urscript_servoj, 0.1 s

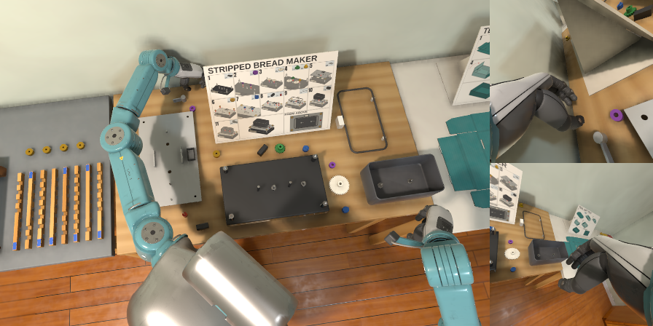R joints 118 44 -51 102 79 -115 51, 500 -240 371, 0 0 -100, 100 0 0, 34, tips 15 22 124, 21 71 126, 4 71 125. L joints 86 67 -69 49 110 -67 -53, 578 558 60, 0 0 -100, -88 48 0, 34, tips 15 -23 124, 23 -71 125, 6 -71 125. Torso joints 209. Base. Camera 163 -5 1195, 25 20 -95, 62 -78 0
servoj([2.0581, 0.7673, -0.8978, 1.7860, 1.3726, -2.0091, 0.8834]) # right
rq_move(165) # right
set_thumb([0.015, 0.022, 0.124]) # right
set_index([0.021, 0.071, 0.126]) # right
set_middle([0.004, 0.071, 0.125]) # right
servoj([1.5084, 1.1616, -1.1968, 0.8582, 1.9179, -1.1646, -0.9326]) # left
rq_move(165) # left
set_thumb([0.015, -0.023, 0.124]) # left
set_index([0.023, -0.071, 0.125]) # left
set_middle([0.006, -0.071, 0.125]) # left
set_torso([0.209])
set_base([0.000, 0.000, 0.0000])

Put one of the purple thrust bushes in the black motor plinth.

rq_move(163) # right
set_thumb([0.015, 0.022, 0.125]) # right
servoj([1.5043, 1.1790, -1.1967, 0.8910, 1.9175, -1.1592, -0.9161]) # left
rq_move(164) # left
set_thumb([0.015, -0.022, 0.124]) # left
set_index([0.023, -0.072, 0.125]) # left
set_base([0.000, 0.000, 0.0001])
